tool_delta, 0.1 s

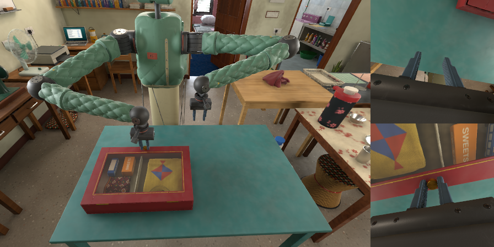R -192 680 632, 0 100 1, -100 0 -4, 22. L 96 599 786, 0 100 0, -100 0 -5, 45. Base. Camera 813, 2 63 78, 100 -3 0

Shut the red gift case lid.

R499500511500500500495 L500500500 B500500500
